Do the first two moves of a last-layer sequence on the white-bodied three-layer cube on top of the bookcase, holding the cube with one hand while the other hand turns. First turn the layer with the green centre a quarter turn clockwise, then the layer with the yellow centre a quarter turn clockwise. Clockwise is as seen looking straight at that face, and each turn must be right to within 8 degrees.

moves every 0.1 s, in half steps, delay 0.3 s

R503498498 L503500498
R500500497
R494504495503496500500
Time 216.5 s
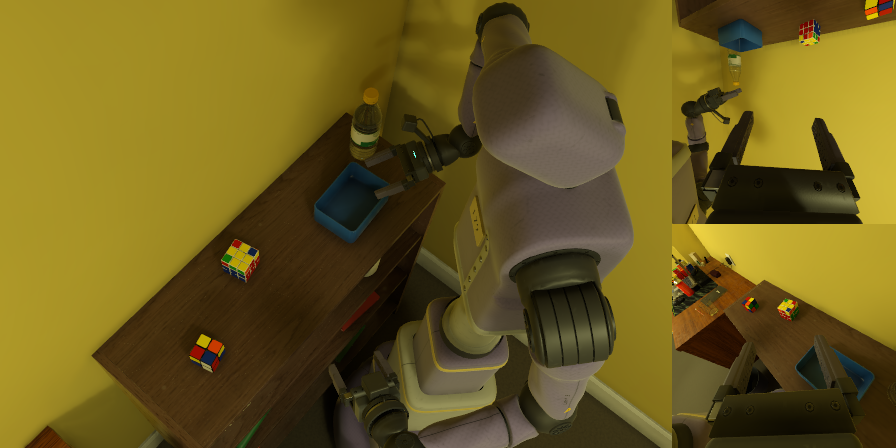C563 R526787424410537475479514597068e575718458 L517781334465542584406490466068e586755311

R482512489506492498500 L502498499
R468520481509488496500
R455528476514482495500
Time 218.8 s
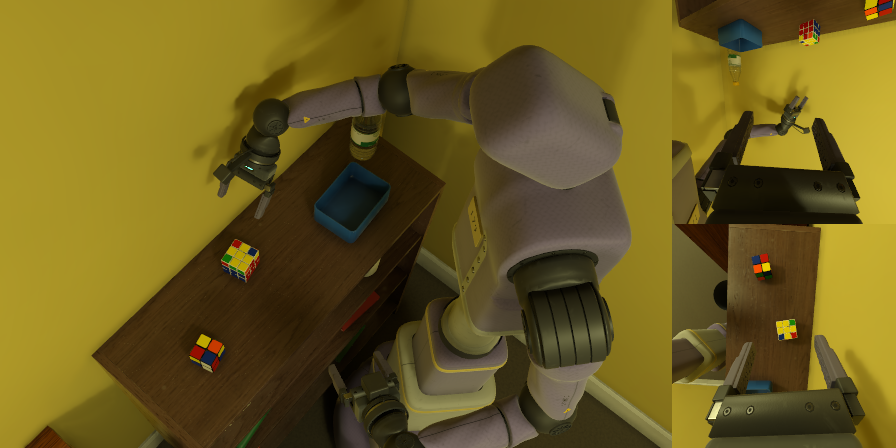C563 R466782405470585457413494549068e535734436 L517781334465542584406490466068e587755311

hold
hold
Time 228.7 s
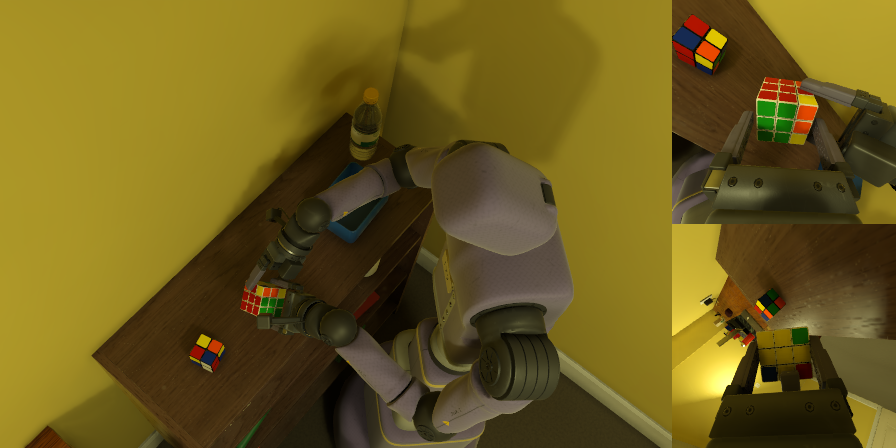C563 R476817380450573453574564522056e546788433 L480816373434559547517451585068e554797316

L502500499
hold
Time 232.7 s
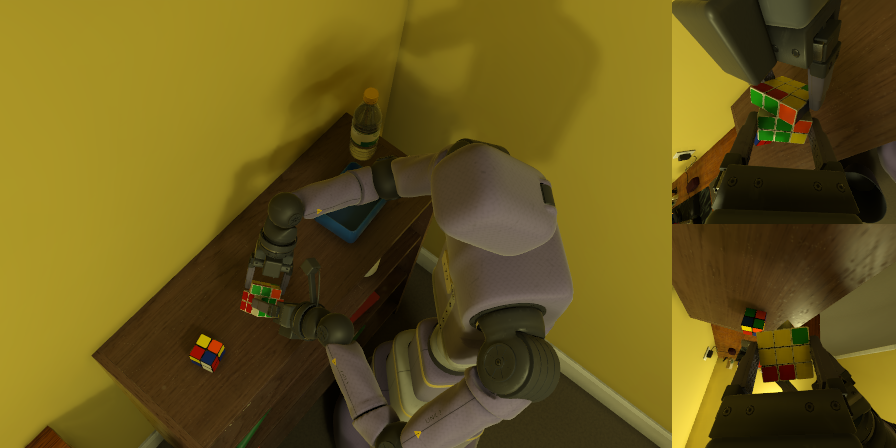C563 R477818380482587454598514487056e536787425 L479816372435559548573565520056e537783300

R509498498493522458500
R509498498492524459500
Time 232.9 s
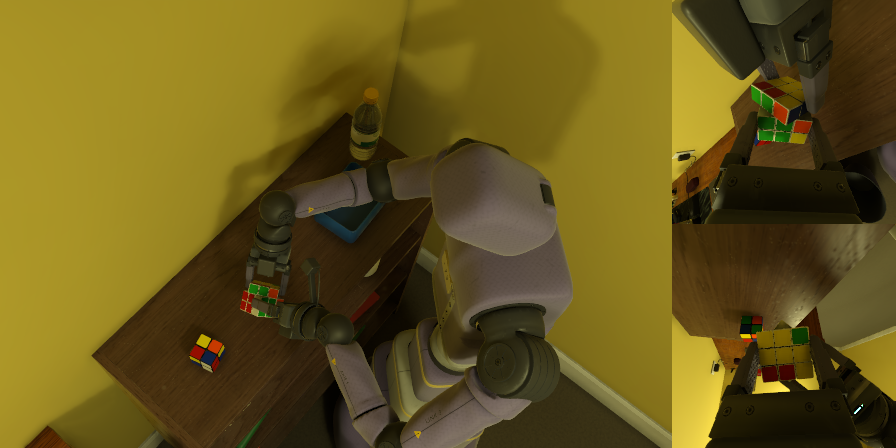C563 R478818380491588452598498478056e534787423 L479816372435559548573565520056e537783300

R509496498492524459500
R509496498493522460500
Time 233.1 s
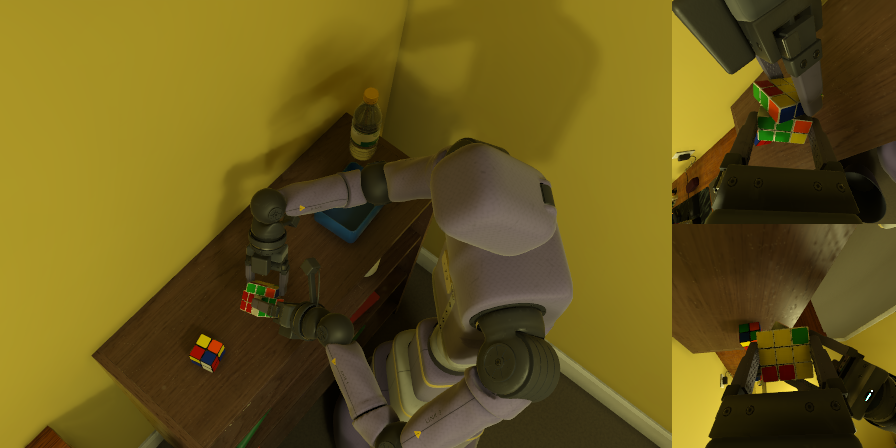C563 R478818379501587450594482470056e531785421 L479816372435559548573565520056e537783300

R508496497495518464500
R508496497497514472500
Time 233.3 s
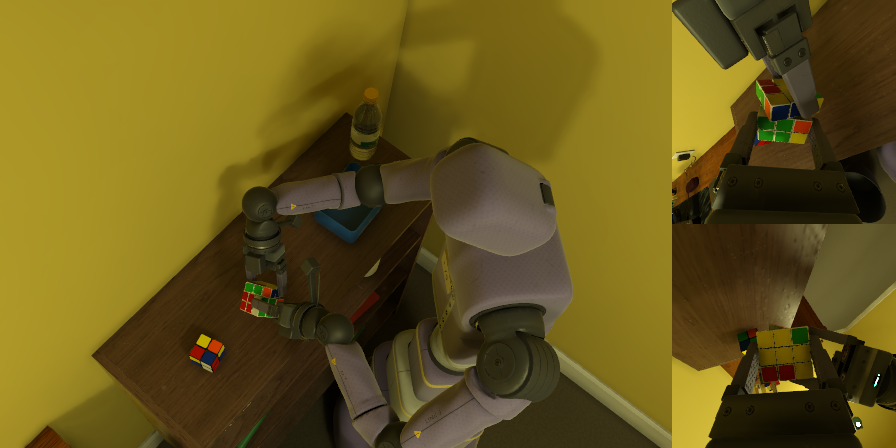C563 R479818379507585447588470464056e529784419 L479816372435559548573565520056e537783300

R506498498497510482500
hold
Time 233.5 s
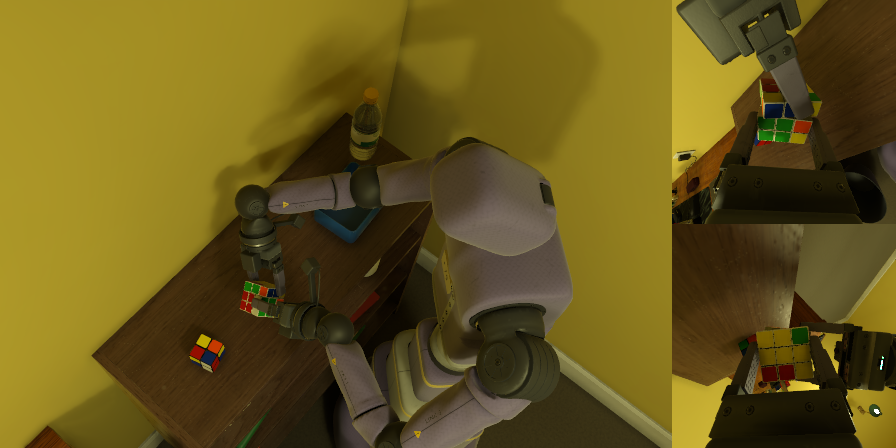C563 R479818379517580442576452456056e527783418 L479816372435559548573565520056e537783300

hold
L502498499500500500513
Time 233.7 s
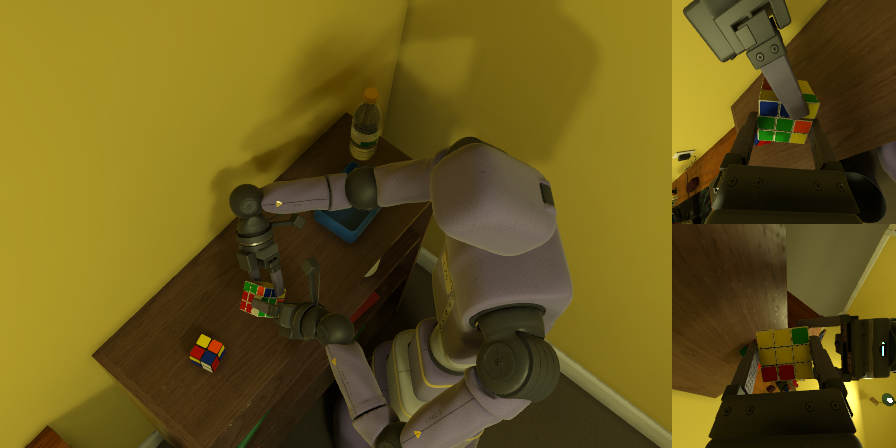C563 R479818379522577440568443453056e525782417 L479816372435559548573565520056e537783300

hold
hold
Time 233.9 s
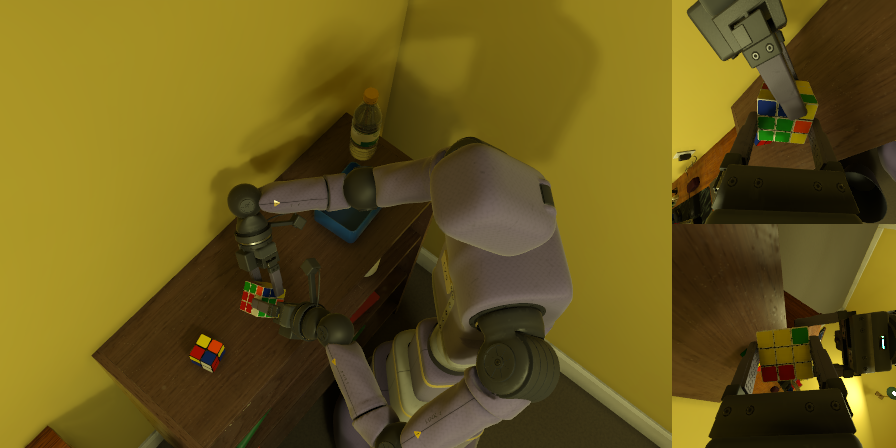C563 R480818379524575439565440452056e524782416 L479816372435559548573565520056e537783300

R504498499
R504498499500500500500
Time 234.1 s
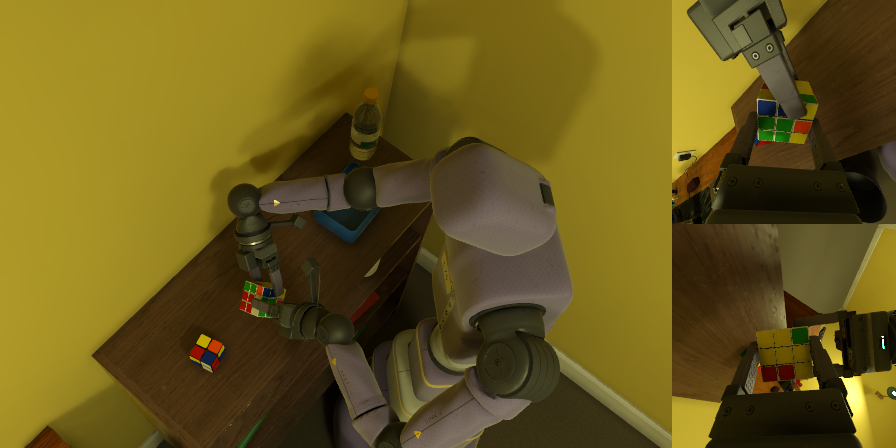C563 R480818379524575439564440452056e524782416 L479816372435559548573565520060e537783300

hold
L505496496
L516486488
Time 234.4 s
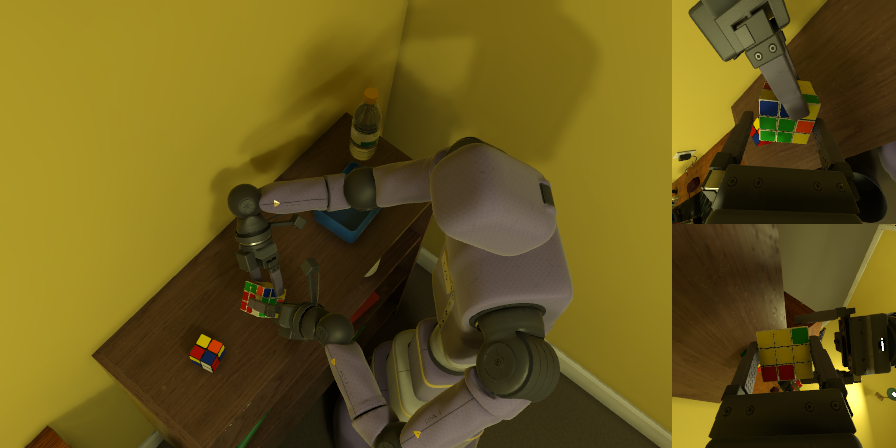C563 R480818379524575439565441452056e525782416 L479816372435559548573565520068e537783300

R503498500500498503500 L529472476
R501498502501494512500 L537452462
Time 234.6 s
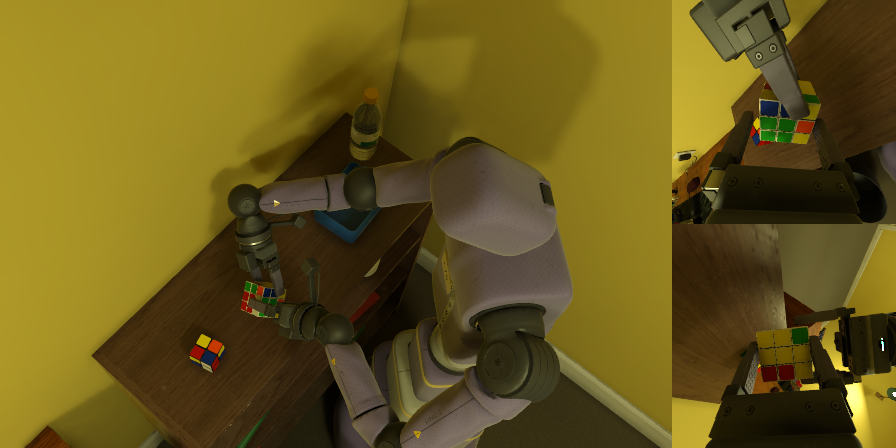C563 R480818379524575439564440452056e524782416 L479816372435559548573565520068e537783300

R499500506503486520500 L540436453
R496504511505472536500 L532428446496496498500
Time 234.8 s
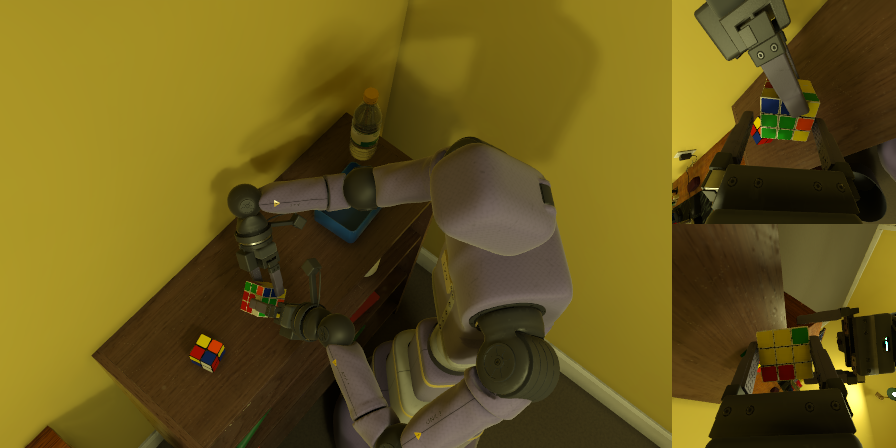C563 R480818379524575439564440452056e524782416 L480815371435559548573565520068e537783298

R489506516507462552500e510506510 L518426444490494497500
R487506522510456557500 L505424444489492496500
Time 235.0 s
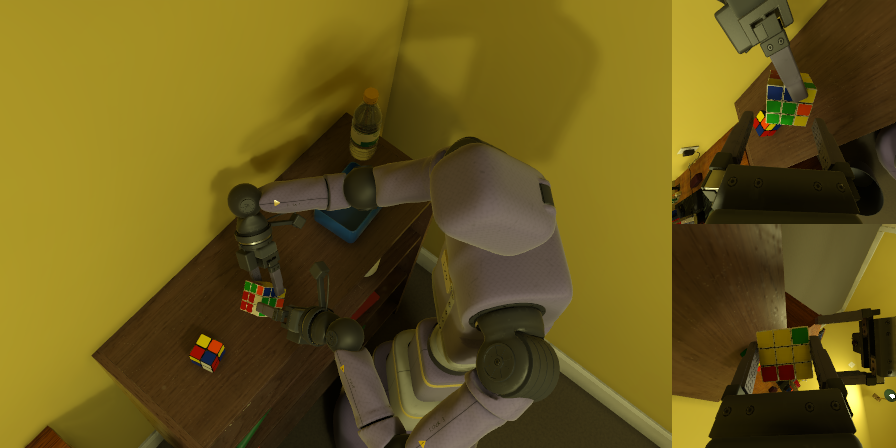C563 R479818379523576440568443453056e525782417 L484810367435559548573565520068e539781293

R485506524514450559500 L497422442488490494500e483438468
R484506525518448557500 L490422443486490495500e482436473
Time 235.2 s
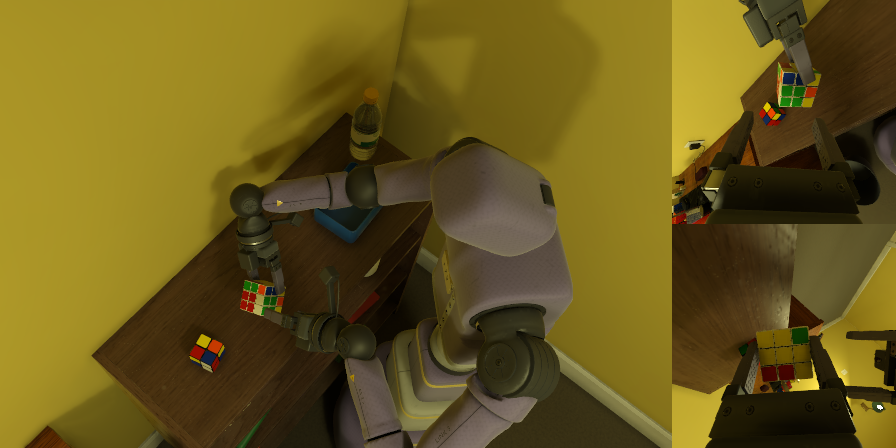C563 R479818380520579442575449458056e526782418 L487804362434559547573565520068e540777287

R485506526522448553500 L487422442486488495500e484438479
R483506528526446551500 L490422443485488494500
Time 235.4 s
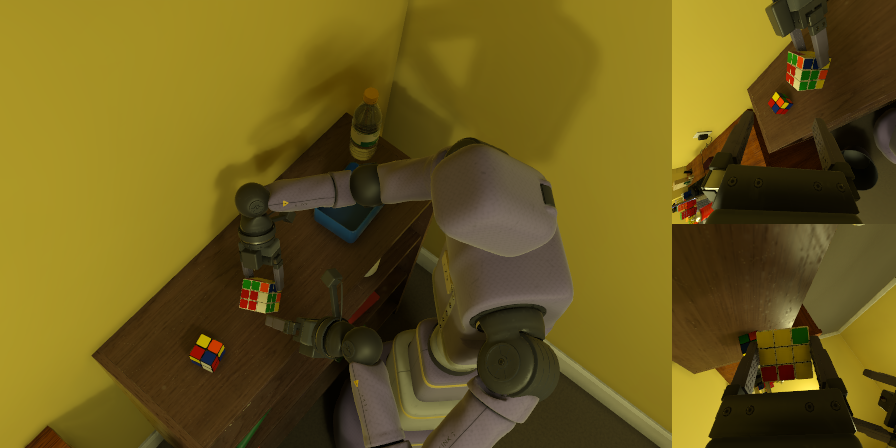C563 R477820383510585449593474473056e527783420 L488794354434563542574565519068e539772283

R482506526527444550500 L494424445486490495500
R484506525532444546500 L499438456489492496500
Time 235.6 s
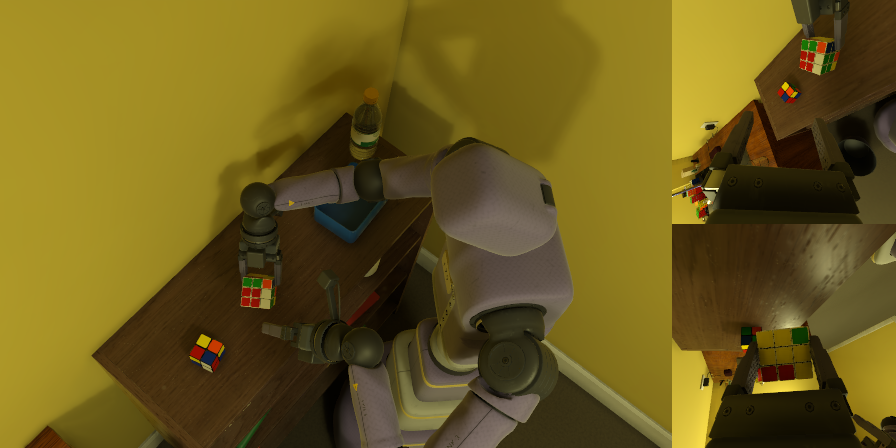C563 R475821385500590456600496492056e529783423 L487785348434566536574564519068e537765280

R484506525534444542500 L502456469492494496500
R484508525539444538500 L502476483
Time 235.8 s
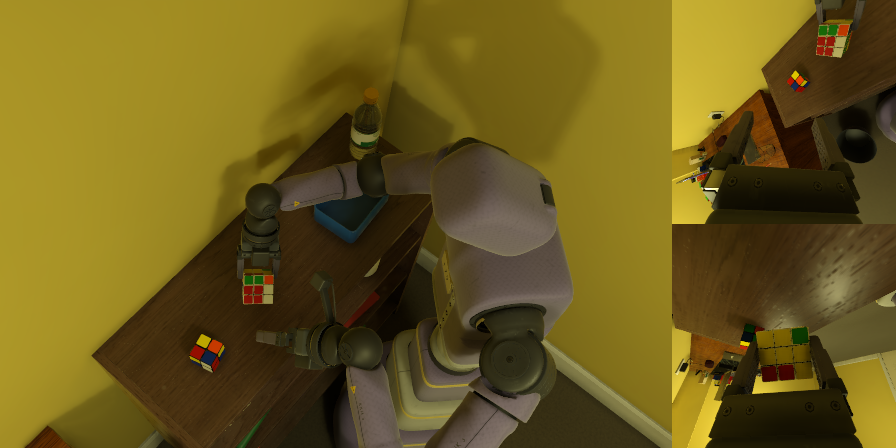C563 R473821388493592462599511508056e530782425 L485779343434568531575564519068e536758277

R484508525542444536500
R484508522544444532500
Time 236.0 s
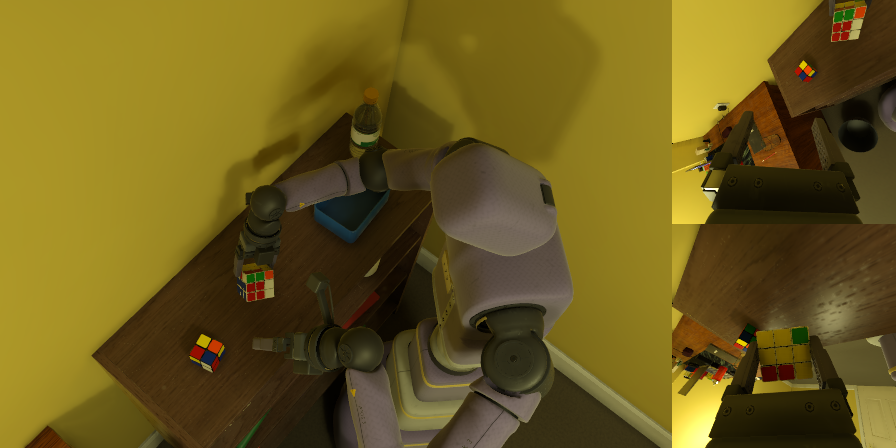C563 R470822391481594472588529537056e531782428 L485770337434571524575563518068e536753276

R485510524547446530500
R487512522550448527500
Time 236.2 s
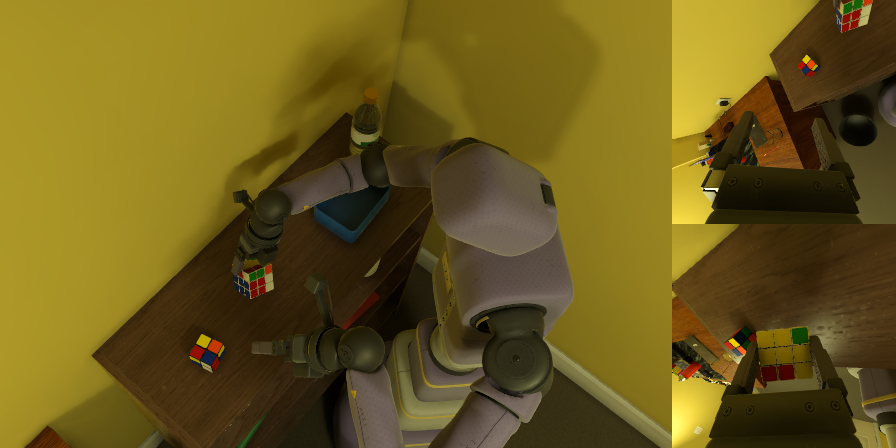C563 R468824394472594481573534559056e532781430 L485767335435572522576563518068e536751275

R486514521550450523500
R481524524538464514500
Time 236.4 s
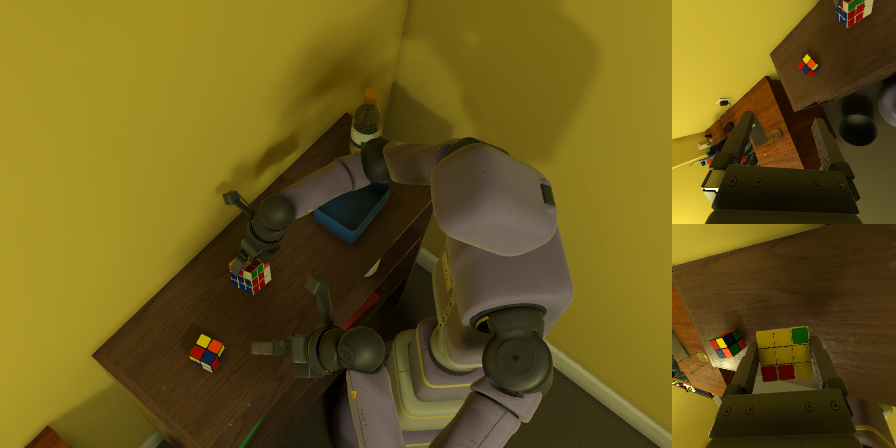C563 R466825397463592490553530579056e532780431 L485767334435572522576563518068e536751275

R480532527523480508500
R489530518510492503500
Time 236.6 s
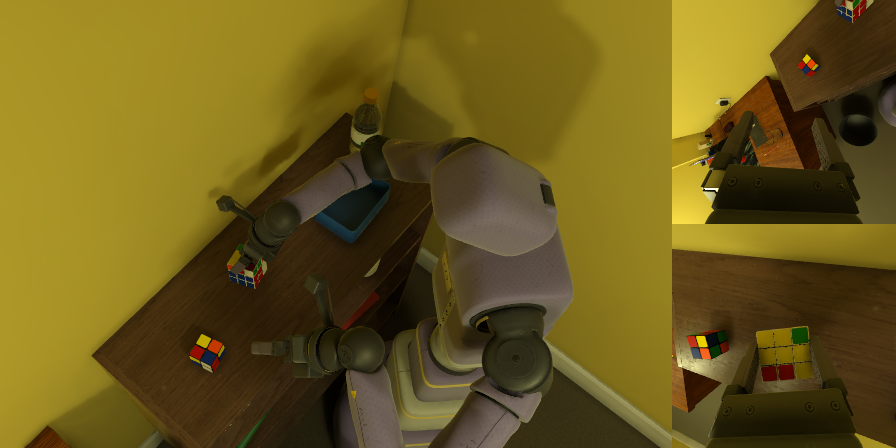C563 R464826399455589499533518593056e532780432 L485767335435572522576563518068e536751275

R497524510501498502500
R501516504
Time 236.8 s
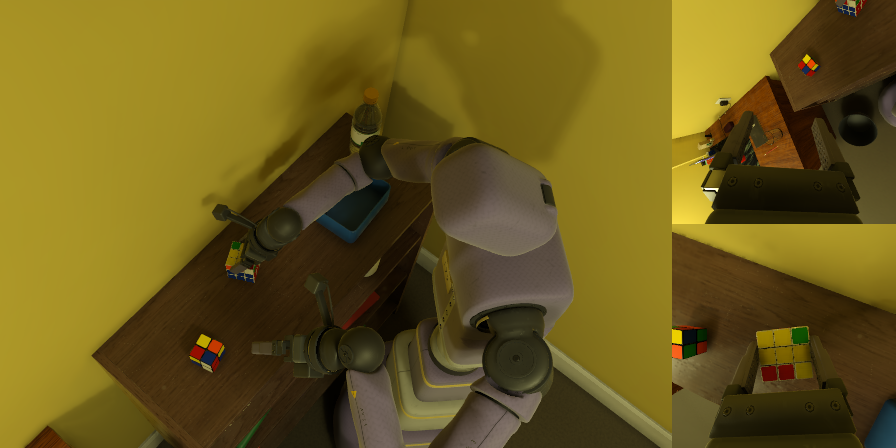C563 R462829402449586506518504598056e531779432 L485767335435572522576563518068e536751275

R503508500
hold
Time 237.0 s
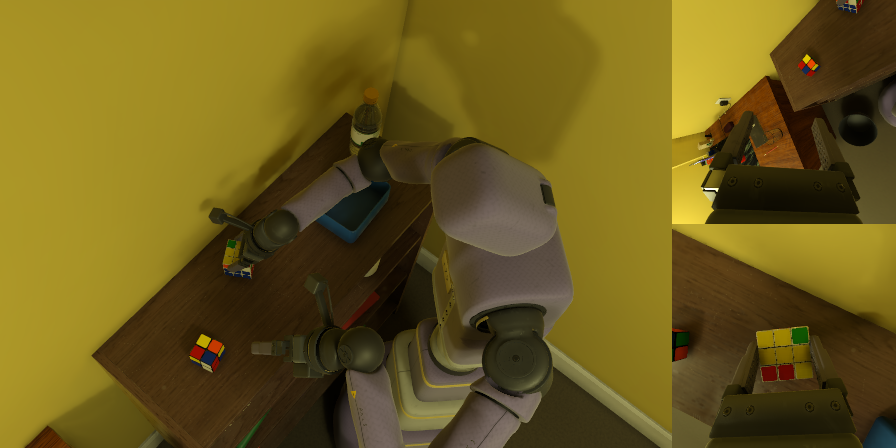C563 R460832404448585508514500599056e531780431 L485767335435572522576563518068e536751275

R503500500
hold
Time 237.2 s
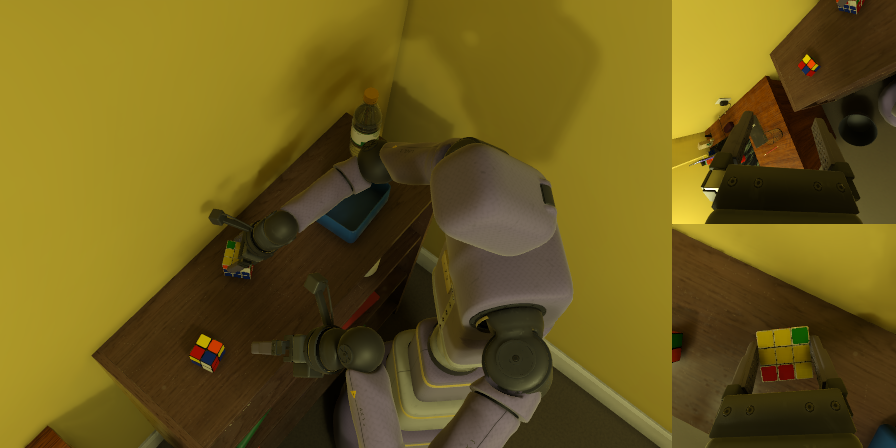C563 R460835405447585507513500599056e531780430 L485767335435572522576563518068e536751275

hold
hold
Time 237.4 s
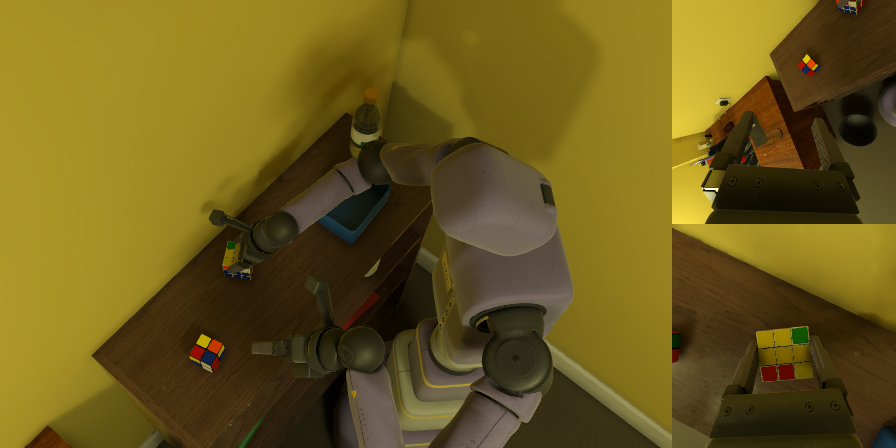C563 R460836405447585507514500599056e531780430 L485767335435572522576563518068e536751275

hold
hold
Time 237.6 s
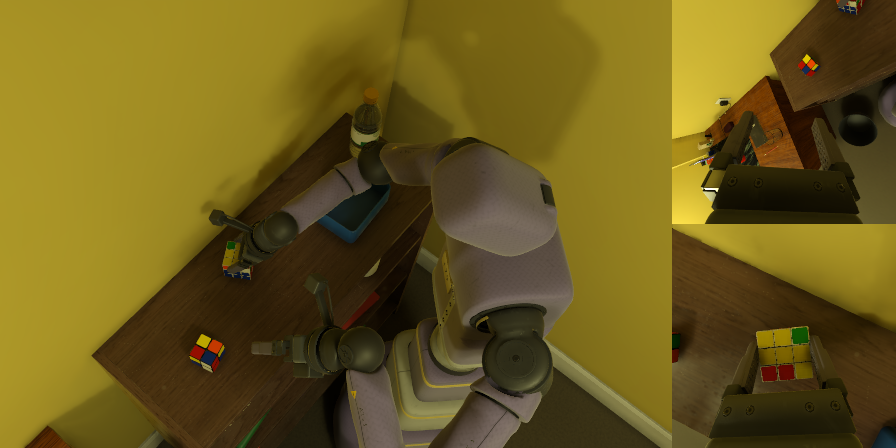C563 R459836405447585507514500599056e531781430 L485767335435572522576563518068e536751275

hold
L501498502
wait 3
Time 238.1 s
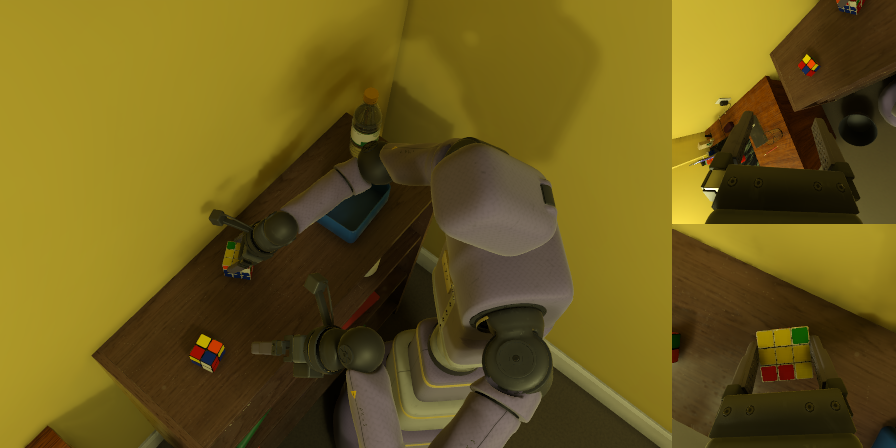C563 R460836405447585507514500599056e531781430 L485767335435572522576563518068e536751275

R503498500500500500513
hold
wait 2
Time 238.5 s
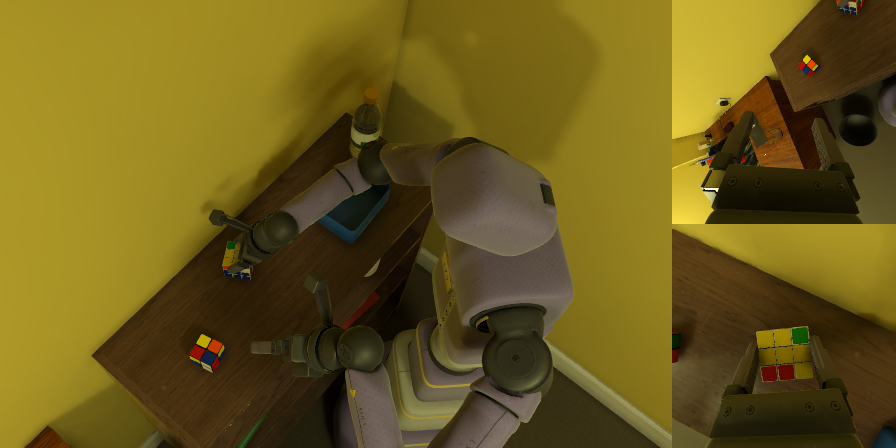C563 R460836405447585507514500599056e531781430 L485767335435572522576563518068e536751275

hold
hold
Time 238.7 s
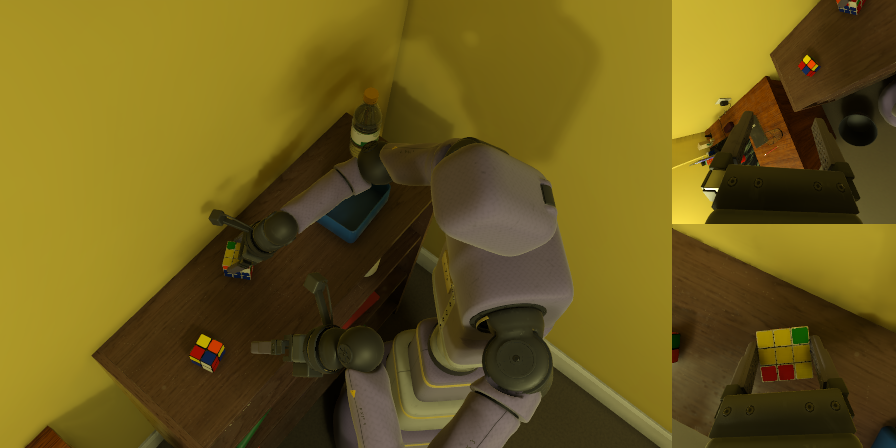C563 R460836405448585507514500599064e531780430 L485767335435572522576563518068e536751275

R509490498
R515478496
R526458498
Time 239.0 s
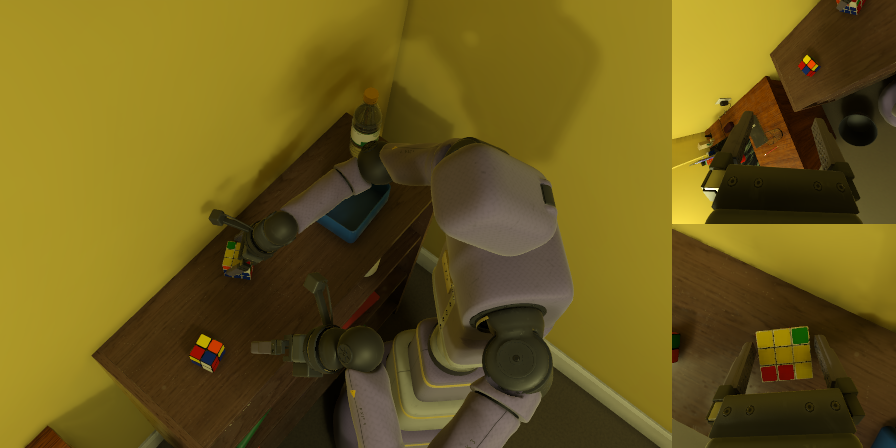C563 R459836405448585507514500599068e531780430 L485767335435572522576563518068e536751275

R538436497
R542422499498498501500
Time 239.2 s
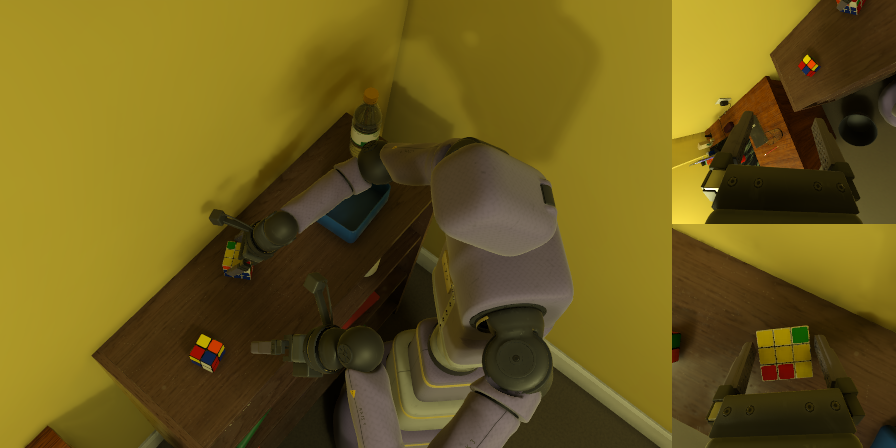C563 R460836405448585507514500599068e531780430 L485767335435572522576563518068e536751275

R540416500494496502500
R533428500492496503500
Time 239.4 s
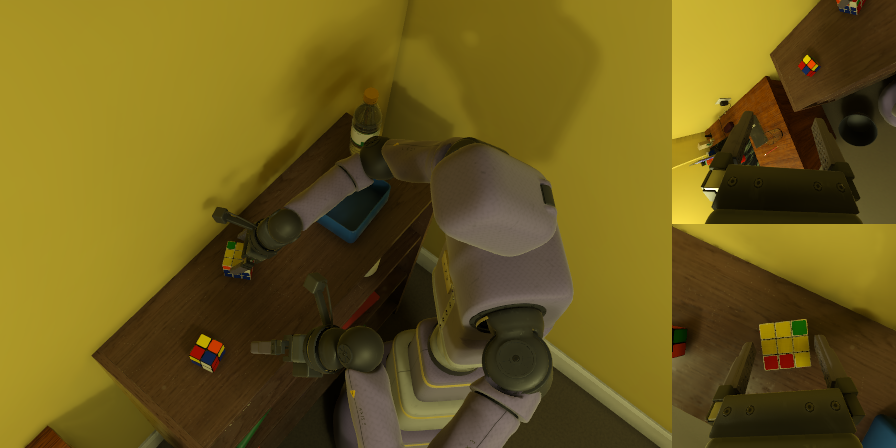C563 R462831404447585507514500599068e533779433 L484767335435572522576563518068e536751275

R523450500494496502500
R514472499
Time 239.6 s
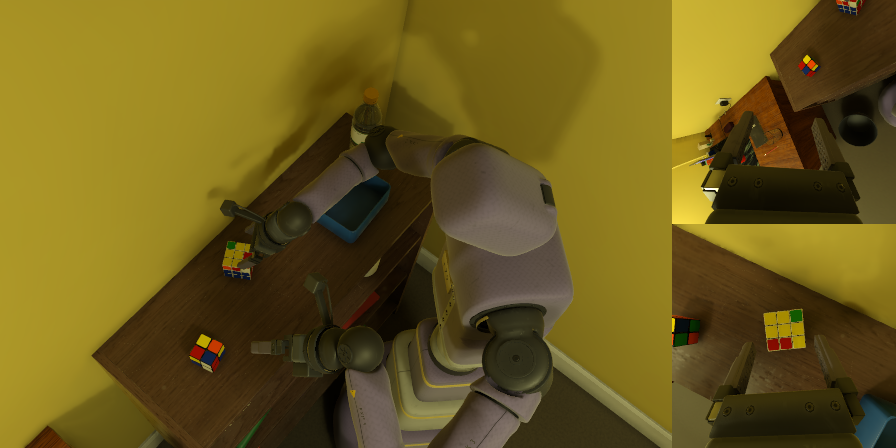C563 R467822404447584506513501599068e535777438 L485767335435572522576563518068e536751275

hold
hold
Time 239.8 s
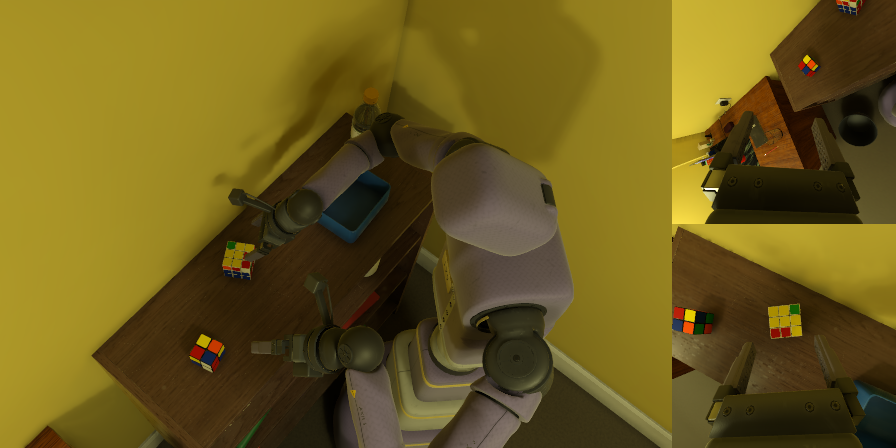C563 R471814404446584503512504599068e536774442 L485767335435572522576563518068e536751275

R502498499
hold
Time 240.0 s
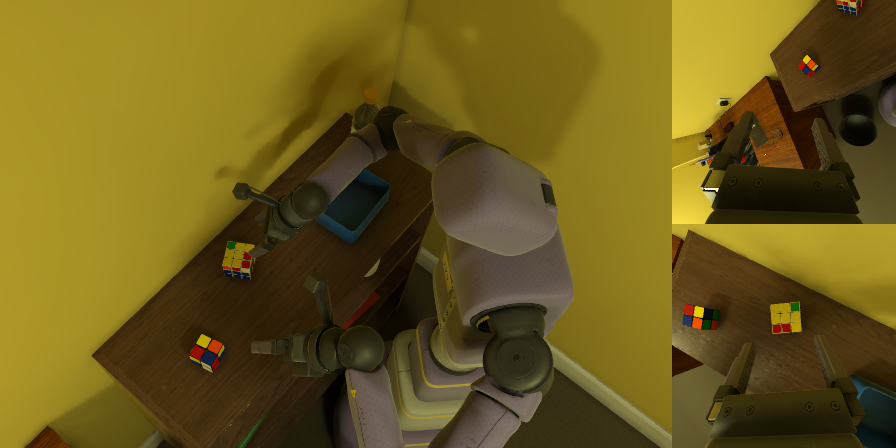C563 R472811404445584502511505599068e537772444 L485767335435572522576563518068e536751275

hold
hold
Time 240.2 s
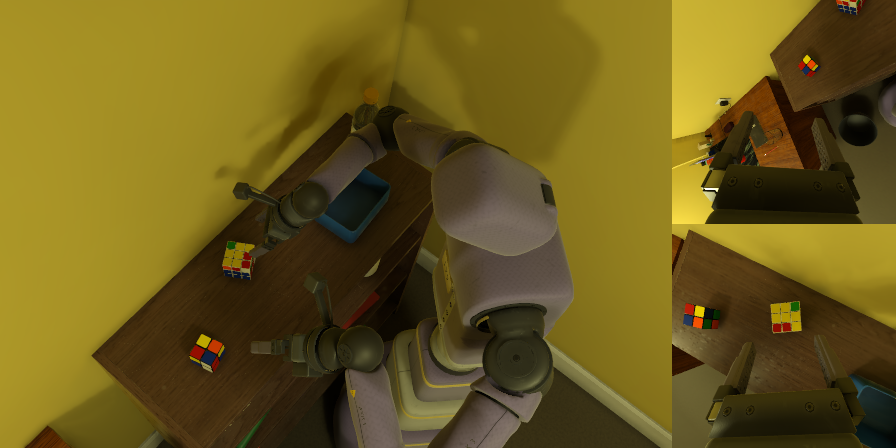C563 R472811404446584502511505599068e537772444 L484767335435572522576563518068e536751275

hold
hold
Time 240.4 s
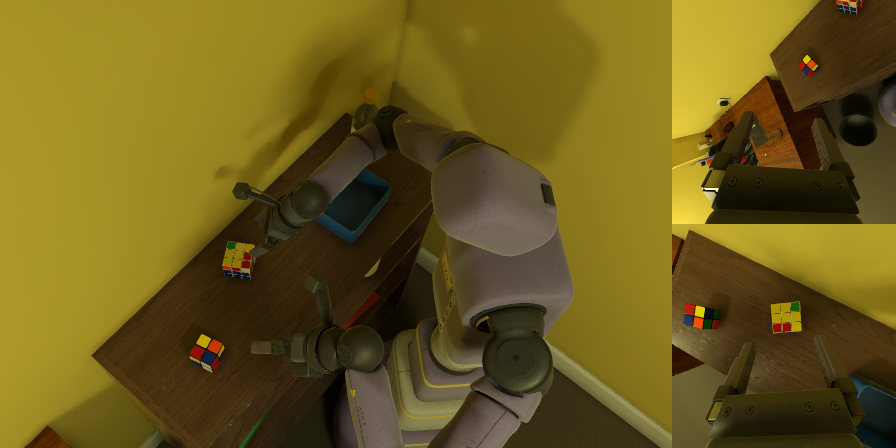C563 R472811404446584502511505599068e537772444 L485767335435572522576563518068e536751275

hold
hold
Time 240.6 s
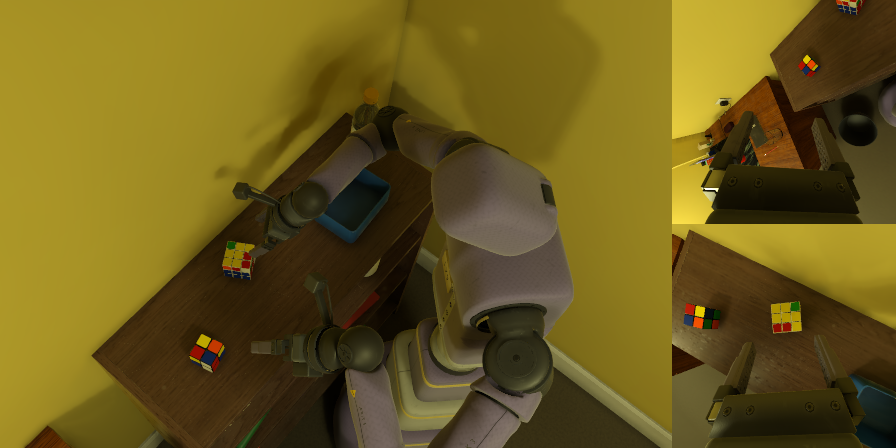C563 R472811404446584502511505599068e537772444 L485767335435572522576563518068e536751275

hold
hold
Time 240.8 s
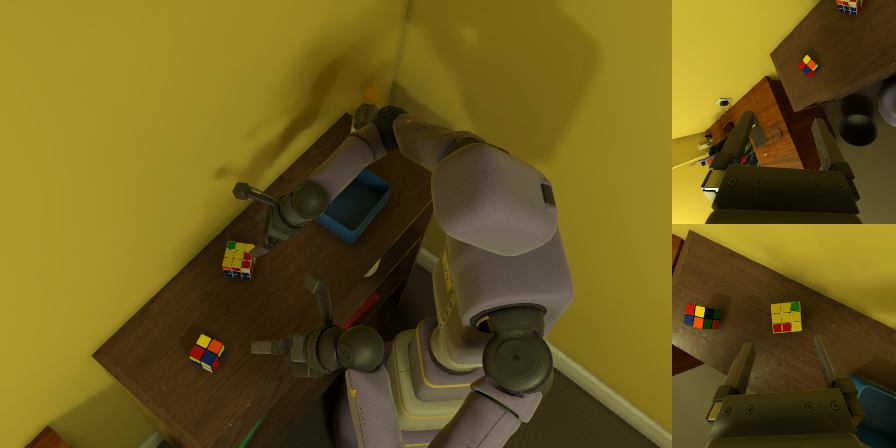C563 R472811404446584502511505599068e537772444 L485767335435572522576563518068e536751275

done
